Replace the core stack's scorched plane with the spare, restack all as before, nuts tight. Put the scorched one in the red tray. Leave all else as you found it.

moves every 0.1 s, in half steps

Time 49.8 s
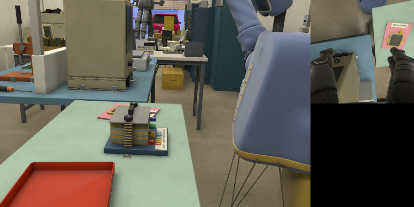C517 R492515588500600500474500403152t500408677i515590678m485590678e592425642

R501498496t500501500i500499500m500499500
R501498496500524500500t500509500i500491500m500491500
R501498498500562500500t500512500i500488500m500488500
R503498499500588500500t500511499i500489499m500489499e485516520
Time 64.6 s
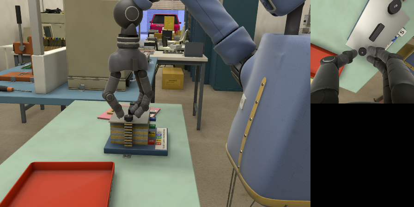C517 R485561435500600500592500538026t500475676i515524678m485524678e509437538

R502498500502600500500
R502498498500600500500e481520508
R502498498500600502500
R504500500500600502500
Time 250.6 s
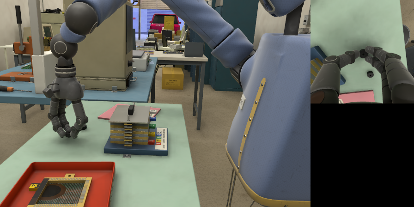C517 R438583450500600500412501548013t500482675i515517677m485519678e496448533

R529414489500488502500
R545404486500486500500i500495499
R557398483500486500500t500506498i500496499m500494498e558444501
R564404478500486500500t500505498i500498499m500495498
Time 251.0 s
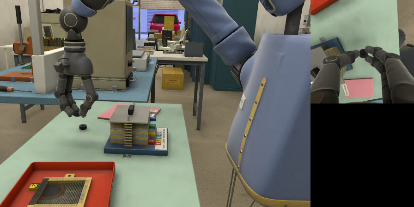C517 R447564447499600499408500539014t500481676i515517677m485518678e507438535

R574418474502484500500t500504499m500496499
R586440471502484498500t500503499i500499500m500497499
R600462467500484498500m500496499
R609478465500484498500t500503499
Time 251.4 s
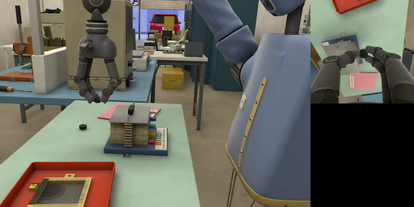C517 R465553441499600500404499528015t500481676i515518678m485519678e518429536

R611488464500484498500t500502499m500496499e528482502
R603494465500486498500i500499499m500497499
R580510473500488498500t500501499
R553526483500490498500
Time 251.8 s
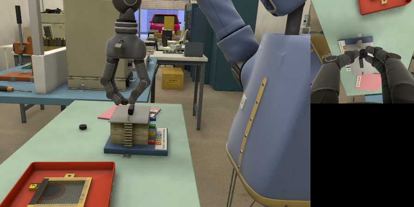C517 R483552436499600500402499520015t500480676i515518677m485519678e523426536

R525532490500492498500t500504499i500499500m500496499
R510528495500496498500t500505499i500498500
R504516498t500506498i500497499m500495498
R502506498
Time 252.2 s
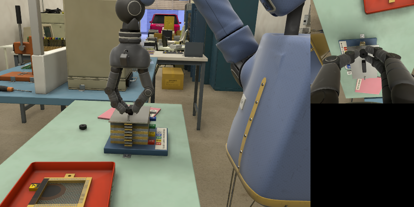C517 R486558435500600500401500516014t500481676i515517677m485519678e520427535

Ri500497499
Rt500503499i500498500m500495499
hold
R502498498
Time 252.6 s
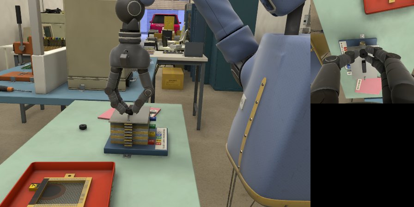C517 R486558435500600500401500516015t500481676i515518678m485519678e519428535

Rt500502500i500499500m500496499
R502504496m500497499
R502508496
R502510496t500502499
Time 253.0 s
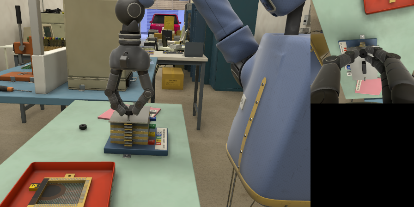C517 R486560435500600500401500516015t500480677i515518678m485518678e519428534

R502510498i500500499m500498499
Rt500501499
Rt500501500i500501500
Rt500502499i500500501
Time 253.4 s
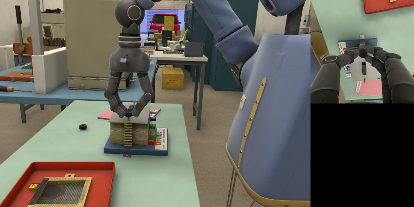C517 R486561435500600500401500516016t500480677i515518677m485519678e518429534

Rt500504499i500499500m500497499
R504500498t500503499
R504504498
R502510498
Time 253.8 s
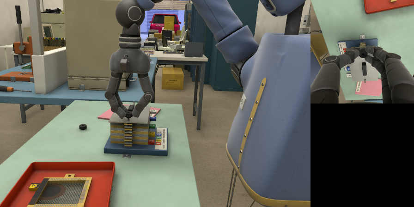C517 R486562435500600500401500516015t500481676i515518678m485519678e518429534

R502512500
R502510500500502500500
R502504498500522500500e494504501
R502500498500546500500
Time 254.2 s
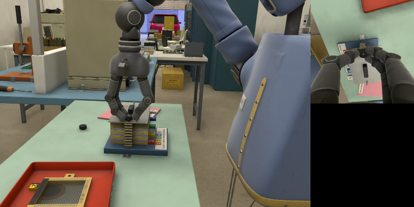C517 R486564435500600500404500526015t500480676i515518678m485519678e516430534

R502498498500572500500
R502498496500590500500e477520510
R500498496500600500500
R500498496500600500500e477520508
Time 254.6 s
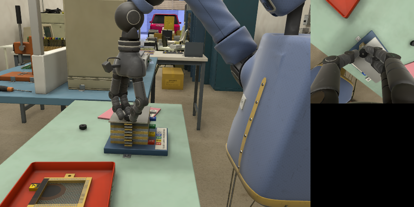C517 R486564434500600500439500579015t500480676i515518678m485518678e512433535

R502498498500600500500
R500498498500600500500e479520510
R500498498500600500500
R500498498500600500500
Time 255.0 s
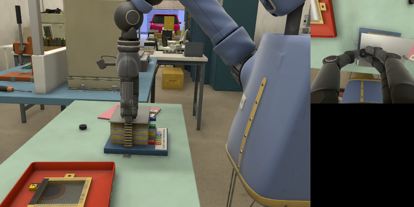C517 R485564434500600500507500600015t500480676i515518677m485518678e508437537

R500498498500600500500e479522510
R500498498500600500500t500503499
R500498500500600500500e481520508
R500498500500600500500
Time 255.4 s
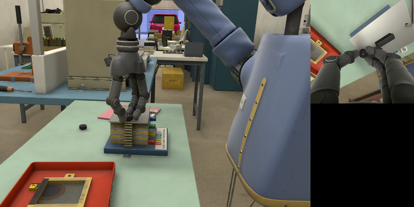C517 R485564435500600500571500571015t500480676i515518677m485518678e504442539

R502498500500600500500e483520508
R502500500500600500500
R502498500500600500500e483520508
R502498500500600500500
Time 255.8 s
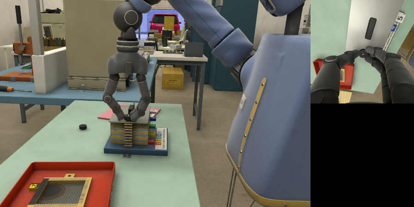C517 R485564435500600499600500506015t500480676i515518677m485518678e500445541

R502498500500600500500e483520508
R504498500500600500500
R504498502500602500500e485520507
R504498500500600500500
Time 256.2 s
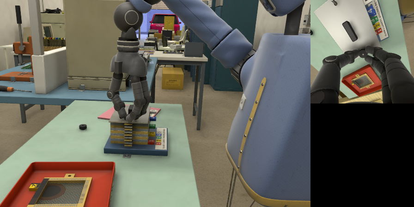C517 R485564436500600499578500438015t500480676i515518677m485518678e497449542

R504498500500600500500e484518505
R504498500500600498500
R504498500500600498500e486518505
R504498500500600500500
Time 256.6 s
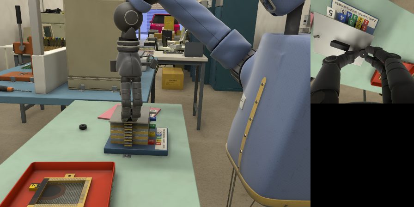C517 R485564436501600499518499402015t500481676i515518678m485518678e494453544

R506498497502600500500
R506498497500600500500e486520503
R504498498500600500500
R504498498500592500500e498502502
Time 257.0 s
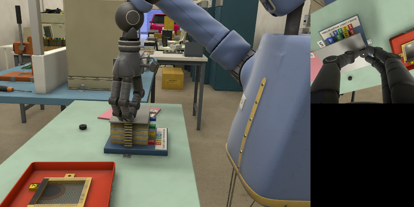C517 R486564436500600500449500414015t500481676i515518678m485519678e491456544

R504498496500576500500t500503499m500496499e516480497
R504498498500554500500t500502499i500499500m500498499
R504498498500528500500t500501500i500500501m500501500e506494501
Rt500498500i500501500m500501500
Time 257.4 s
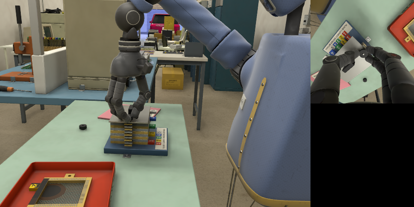C517 R486564435500600500424500435016t500481676i515519678m485519678e493454543

R502496498t500497500i500503500m500503500
Rt500496500i500504500m500504500
Rt500496500i500504500
hold
Rt500498500
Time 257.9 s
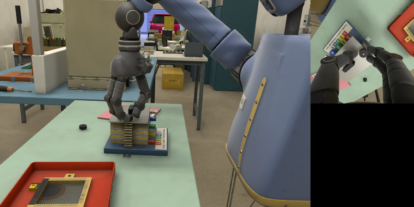C517 R486564436500600500424500435025t500475676i515523678m485523678e494453543

R502496498i500501500m500501500
R500490496
R500486496500490500500
R502488498500468500500
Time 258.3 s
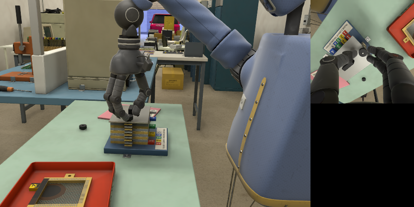C517 R486562435501600499428500431027t500475676i515524678m485524678e494453543

R502494498500442500500e510488499
R502496498500420502500
R502496498500406502500
R500496500502400500500e514484499
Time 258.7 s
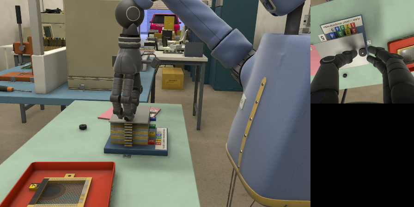C517 R486561435500600499479500402027t500475676i515524678m485524678e497450543

R500496500502400500500
R502496496500400500500e516482497
R500498498500400500500
R500498498500400500500e516484499
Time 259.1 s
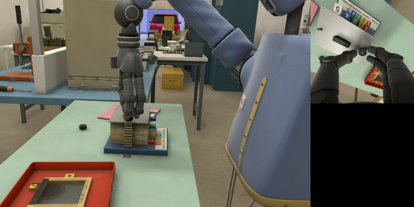C517 R485561435500600500549500413027t500475676i515524678m485524678e500446542

R500500498500400500500
R502498496500400500500e516482497
R502496496500400502500
R502498498500400502500e518482494
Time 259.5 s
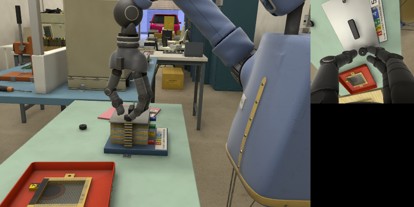C517 R485561435500600500594500467027t500475676i515524678m485524678e504442540

R502498498500400500500
R502498498500400500500e518482494
R502498496500400500500
R504498496500400500500
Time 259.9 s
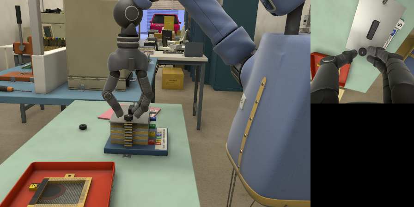C517 R485561435501600500593499538027t500475676i515524678m485524678e507438539

R502498496500400502500e519482492
R502498498500400502500
R504496498500400500500e521482492
R504496498500400500500
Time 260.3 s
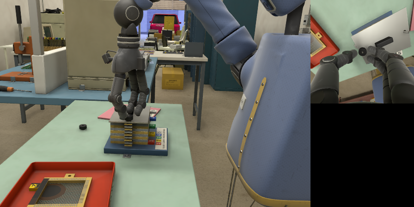C517 R485561435500600500544500590027t500475676i515524678m485524678e512434537

R502498498500400500500e521482492
R502498498500400500500
R504498498500400500500
R504498498500400500500e521482490
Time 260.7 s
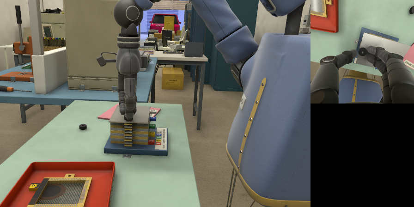C517 R486561435501600500474500597027t500475676i515524678m485524678e516430535

R504498498500400502500
R504496498500400502500
R504498500500400500500e521484490
R502498500500402500500
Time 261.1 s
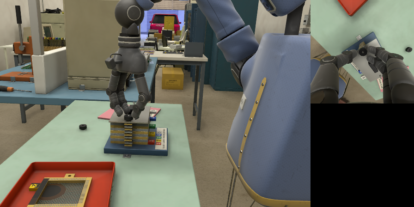C517 R486561435500600500417500555027t500475676i515524678m485524678e522426532

R502498500500414500500
R502498498500432500500
R502498500500458500500
R502498498e506496496
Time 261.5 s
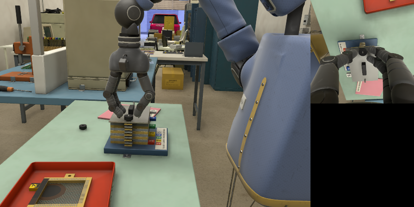C517 R486561435500600499401501516027t500475676i515524678m485524678e524424530

hold
hold
R504508498t500501500i500499500m500498500
R504516498500502502500t500503499i500498499m500497499
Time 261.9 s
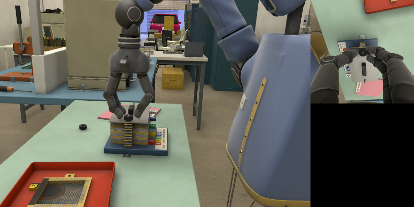C517 R486562435500600499401501516026t500475676i515523678m485523678e525423530

R504514498t500503500i500497500m500497500
Rt500504500i500496500m500496500
Rt500500501i500500501m500499500
Rt500507498i500495498m500494498
Rt500502500i500498500m500498500
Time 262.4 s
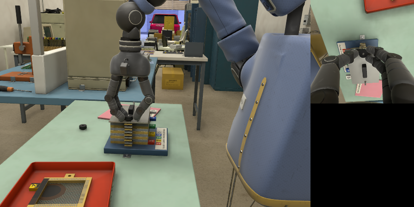C517 R486564435500600500401500517018t500479676i515520678m485520678e524424529

Rt500505498i500496499m500496499
Rt500509497i500493498m500492498
R502498498502504500500t500512496i500491497m500490497
R502498498500522500500t500511496i500493497m500492497
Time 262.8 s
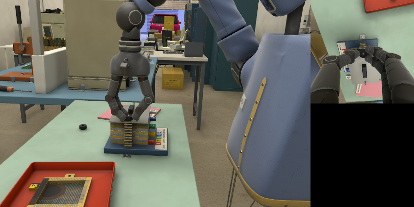C517 R486564435500600500402500518014t500481676i515517677m485518677e524424529

R502498498500546500500i500493498m500492497
R502498498500572500500t500508497i500494499m500493498e481514510
R500498496500590500500t500507498i500495499m500494498
R500498496500600500500t500506498i500496499m500495499e475520512
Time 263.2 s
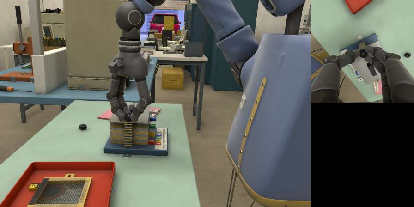C517 R486564435500600500420500560014t500481676i515517678m485518678e520426531

R500498498500600500500t500505498i500497499m500496499
R500498498500600500500t500503499i500499499m500497499e475520512
R500500498500600500500t500502499m500498499
R500498498500600500500i500501500m500499499e475520512
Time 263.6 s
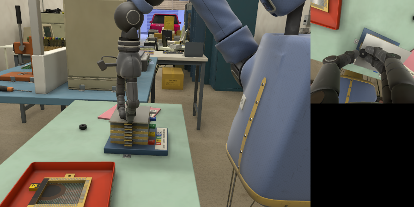C517 R486564434500600500480500598015t500480676i515517677m485518678e515430534

R500498498500600500500i500499500m500498499
R502498498500600500500t500506498i500498500m500496499e477520510
R500498500500600500500t500508497i500495498m500494498
R500498500500600502500e479520510
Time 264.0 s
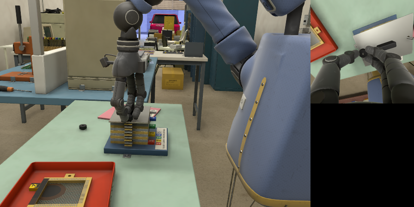C517 R485564434500600500550500587014t500481676i515517678m485518678e511434536

R502500500500600500500t500507498i500496499
R502498500500602500500i500497499e481520510
R500498500500600500500t500506498m500496499
R502498500500600500500i500498499e481518510
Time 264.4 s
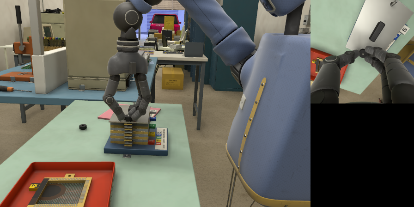C517 R485564435500600500595500531014t500481676i515517677m485518677e507439538

R502498500500600500500t500505499i500498500m500497499
R502498502500600500500t500504499i500498500e481520510
R504498500500600500500
R504500500500600500500t500503499i500499500m500497499e483522509
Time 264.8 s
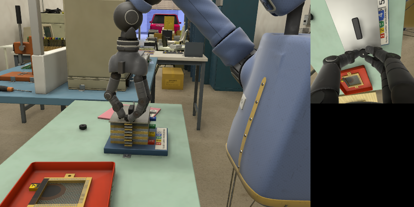C517 R485564435500600500592500461015t500481676i515518678m485518678e503442540

R504500500500600500500t500502499m500498499
R504498500500600500500t500501500i500501500m500499500e483520508
R504500500500600500500
R506500499500600500500e483520508
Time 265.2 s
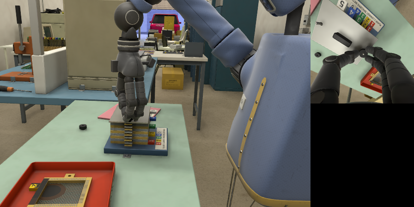C517 R485564436500600500543500410016t500480677i515518678m485519678e499446542

R506500499500600500500t500501500
R504498498500600500500e485518507
R504498498500600500500t500500499m500499499
R504500498500600500500e484518505
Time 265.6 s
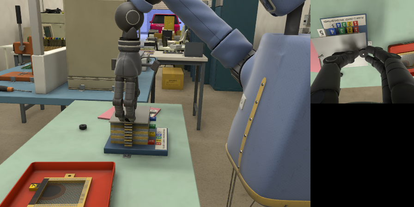C517 R486564436500600500472500404016t500480677i515519678m485519678e496450542

R504500498500592500500
R504498498500578500500t500503499i500498499m500496499
R504498498500554500500t500502500i500499500m500498500
R502498498500526500500t500500501i500500501m500499500
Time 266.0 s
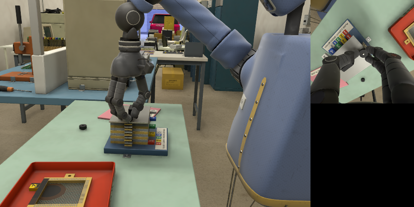C517 R486564435500600500426500433016t500480676i515518678m485519678e494453543

R502496498t500498500i500502500m500502500e502498502
Rt500497500i500503500m500503500
Rt500496500i500504500m500504500
Rt500497500i500503500
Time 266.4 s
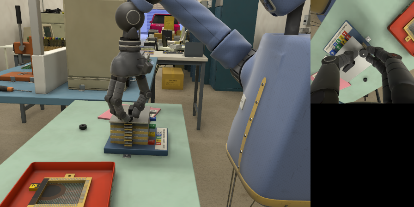C517 R486564436500600500424500435022t500477676i515521678m485522678e494453543

hold
Rt500499500i500502500
R504496498t500499500
R502490496t500499500
R500488496
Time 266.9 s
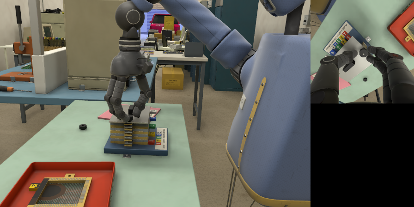C517 R486563435500600500424500435026t500475676i515524678m485524678e494452543

hold
R502496498
hold
hold
R502484498
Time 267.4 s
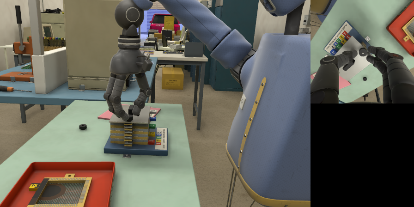C517 R486562435500600500424500435027t500475676i515524678m485524678e495452543

R502468498500496500500t500496500i500504500m500504500
R498454502500478500500t500493500i500507500m500507500
R493450509500456500500i500506500e543458512
R474460524500436502500e548456520
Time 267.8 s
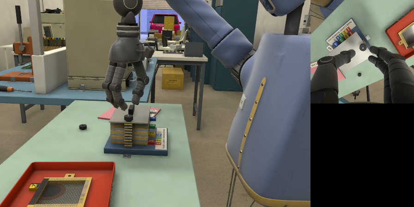C517 R484553437500600500439500420039t500469677i515530678m485530678e500447544

R459476538500426502500e537474529
R448492547500422500500e521492534
R442498551500420500500e517496533
R440500553502420500500e516496529
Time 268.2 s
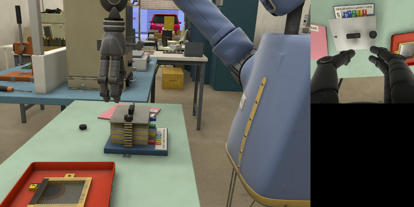C517 R473552447500600499492499400040t500468677i515531678m485531678e506443551

R440500553502420502500e516496527
R442500551500420502500e516496523
R442500553500420502500e516494521
R442506553502420502500e511496515
